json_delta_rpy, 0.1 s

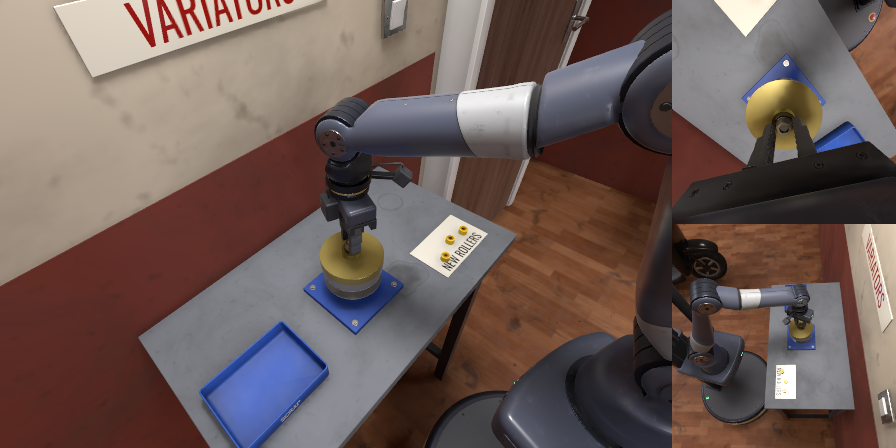R 480 241 154, 0 0 -100, -98 18 0, 27. Camera 108 459 631, 63 -32 -71, -51 -86 -6

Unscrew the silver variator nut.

{"arm": {"position": {"x": -0.9, "y": -0.4, "z": 0.0}, "rotation": {"roll": 0.0, "pitch": 0.0, "yaw": 2.6}, "grip": 0.00}}
